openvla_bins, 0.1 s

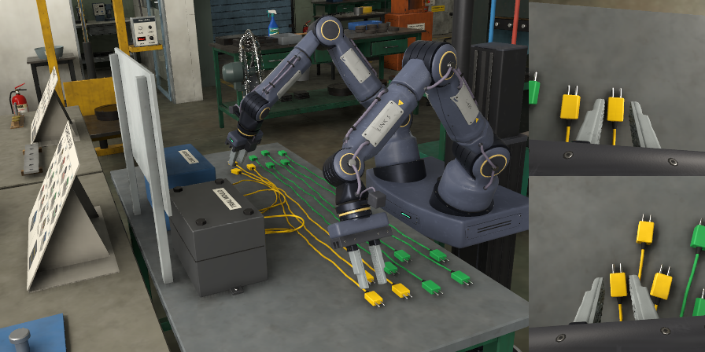R -90 -51 1777, -29 70 65, 73 -28 62, 29. L 207 199 1051, 23 96 -14, -94 18 -31, 29. Camera 1456, -6 -94 -35

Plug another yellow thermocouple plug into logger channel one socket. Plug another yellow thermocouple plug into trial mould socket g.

128 128 128 128 128 128 67 128 128 128 128 128 128 67
